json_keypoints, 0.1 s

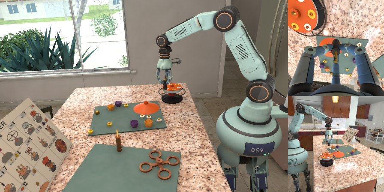R -265 -452 1111, -1 0 -100, 95 -32 -1, 18, tips 0 -18 145, 15 8 145, -14 8 144. Base. Camera 962 -527 1590, -91 -4 -42, -2 100 -6
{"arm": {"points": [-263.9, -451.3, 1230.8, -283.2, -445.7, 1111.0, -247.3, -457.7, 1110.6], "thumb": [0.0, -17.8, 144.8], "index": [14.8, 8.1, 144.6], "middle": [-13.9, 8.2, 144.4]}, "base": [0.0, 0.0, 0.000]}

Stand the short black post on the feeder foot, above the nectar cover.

{"arm": {"points": [-313.3, -434.1, 1227.8, -327.1, -433.6, 1108.0, -303.8, -433.9, 1107.6], "thumb": [0.0, -5.4, 138.7], "index": [0.3, -1.5, 136.4], "middle": [1.1, -0.3, 135.4]}}
